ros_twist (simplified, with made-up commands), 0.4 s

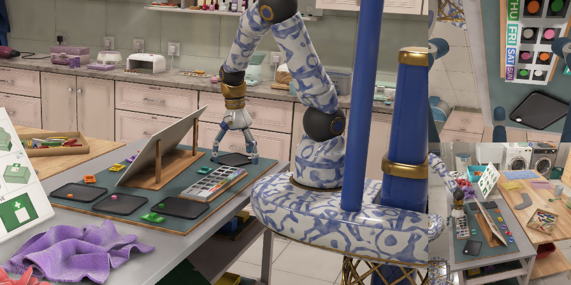R 323 -78 87, -13 -5 -99, 86 -51 -9, 125, tips 0 -70 147, 62 36 147, -61 35 147. Base. Camera -315 1576 608, 39 -88 -26, -91 -41 4

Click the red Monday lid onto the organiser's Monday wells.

twist: {linear: {x: 0.120, y: -0.028, z: 0.189}, angular: {x: 0.00, y: -0.09, z: -0.24}}
gripper: {position: 0.097}
thumb: {thumb_x: 0.000, thumb_y: 0.017, thumb_z: 0.000}
index: {index_x: -0.031, index_y: -0.018, index_z: 0.000}
middle: {middle_x: 0.032, middle_y: -0.019, middle_z: 0.000}
cmd_vel: {linear: {x: 0.000, y: 0.000}, angular: {z: 0.000}}
